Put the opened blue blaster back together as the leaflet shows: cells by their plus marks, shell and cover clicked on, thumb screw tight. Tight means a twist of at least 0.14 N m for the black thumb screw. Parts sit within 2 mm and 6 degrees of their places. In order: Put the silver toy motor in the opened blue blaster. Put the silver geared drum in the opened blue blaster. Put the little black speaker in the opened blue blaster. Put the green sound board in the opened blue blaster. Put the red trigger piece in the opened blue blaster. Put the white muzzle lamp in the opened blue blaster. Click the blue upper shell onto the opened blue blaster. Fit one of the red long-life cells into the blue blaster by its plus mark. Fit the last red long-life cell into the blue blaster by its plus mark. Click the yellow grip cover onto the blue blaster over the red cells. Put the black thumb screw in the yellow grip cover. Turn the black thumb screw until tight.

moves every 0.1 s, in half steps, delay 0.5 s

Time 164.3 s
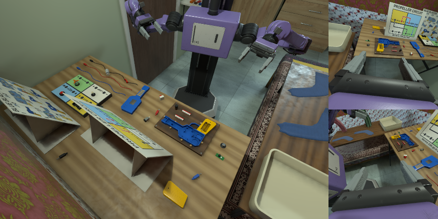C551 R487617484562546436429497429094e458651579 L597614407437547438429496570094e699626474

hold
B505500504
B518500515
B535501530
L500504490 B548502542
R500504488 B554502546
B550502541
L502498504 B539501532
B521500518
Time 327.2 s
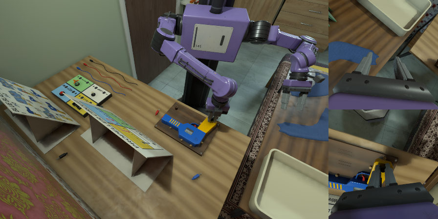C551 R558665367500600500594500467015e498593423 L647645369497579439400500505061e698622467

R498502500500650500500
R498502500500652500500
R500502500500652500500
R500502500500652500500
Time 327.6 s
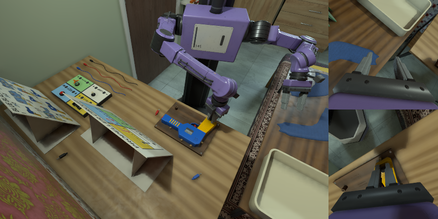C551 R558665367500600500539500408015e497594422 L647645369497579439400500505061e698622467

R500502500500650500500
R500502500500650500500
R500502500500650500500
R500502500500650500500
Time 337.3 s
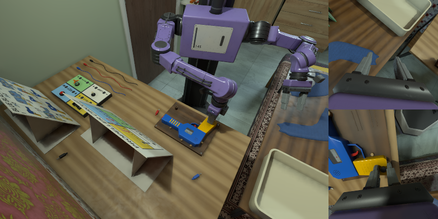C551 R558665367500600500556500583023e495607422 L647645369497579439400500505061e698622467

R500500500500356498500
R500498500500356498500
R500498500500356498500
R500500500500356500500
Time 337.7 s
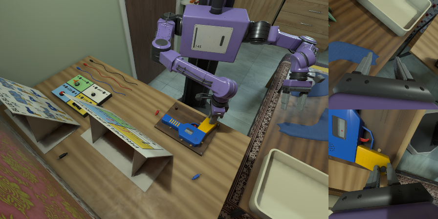C551 R558665367500600500490500600023e496604422 L647645369497579439400500505061e698622467

R500500502500356500500
R500500500498356500500
R500500500500358500500
R498500500500358500500
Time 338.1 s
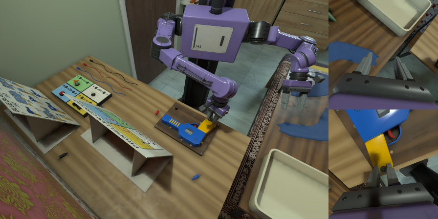C551 R558665367500600500422500563023e496601422 L647645369497579439400500505061e698622467

R500498500500356500500
R500498500500356500500
R500500502500356500500
R500500500500356500500
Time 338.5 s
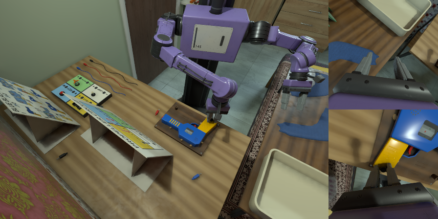C551 R558665367500600500401500489023e496599422 L647645369497579439400500505061e698622467

R500500500500356500500
R500500500500356500500
R500500500502356500500
R500500500502356500500
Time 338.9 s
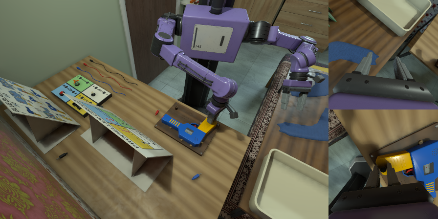C551 R558665367500600500438500421023e497597422 L647645369497579439400500505061e698622467

R500500500502356500500
R500498500500364498500
R498500500500400498500
hold
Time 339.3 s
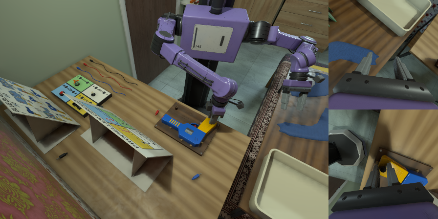C551 R558665367500600500513500401023e497595422 L647645369497579439400500505061e698622467

R498500500500478500500
R500500500500494500477
hold
hold
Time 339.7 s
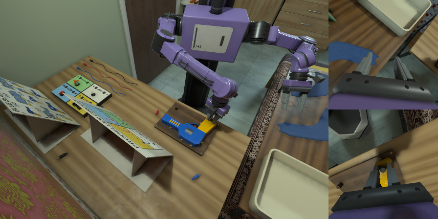C551 R558665367500600500576500435023e498594422 L647645369497579439400500505061e698622467

hold
R500500500500508500500
R500500500500544500500
R500500500500588500500
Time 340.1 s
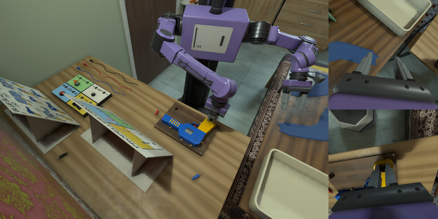C551 R558665367500600500582500443015e497594423 L647645369497579439400500505061e698622467

R500500500500622500500
R500500500500638500500
R500500500500642500500
R500500500500644500500
R500500500500644500500
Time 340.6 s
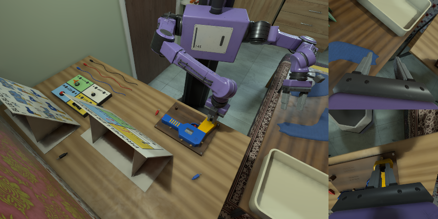C551 R558665367500600500571500429015e497594422 L647645369497579439400500505061e698622467

R500500500500644500500
R502500500500644500500
R500500500500644500500
R500500500500644500500
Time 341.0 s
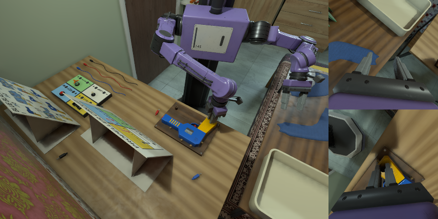C551 R558665367500600500502500400015e497596422 L647645369497579439400500505061e698622467

R500500500500644500500
R500500500500644500500
R500500498500644500500e498520498
R500500498500644500500
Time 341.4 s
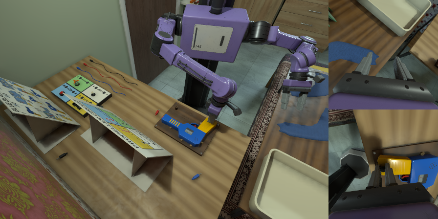C551 R558665367500600500430500428015e496597422 L647645369497579439400500505061e698622467

R500500498500644500500
R500500498500644500500
R500500498500644500500
R500498500500644500500
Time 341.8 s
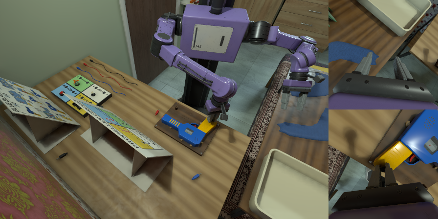C551 R558665367500600500400500499015e496599422 L647645369497579439400500505061e698622467

R500500500500644500500
R500500500500644500500
R498500500500644500500
R498498500500644500500
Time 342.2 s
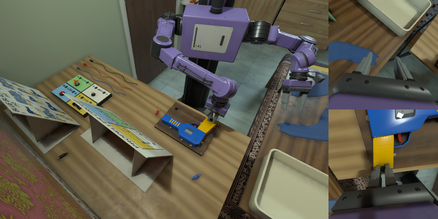C551 R558665367500600500429500571015e496602422 L647645369497579439400500505061e698622467

R498498500500636500500
R500498500500600500500
R500500500500558500500
hold
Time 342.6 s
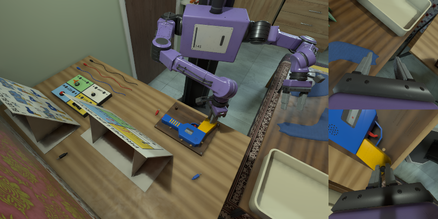C551 R558665367500600500501500600015e495604422 L647645369497579439400500505061e698622467

hold
hold
hold
R500500500500500500515
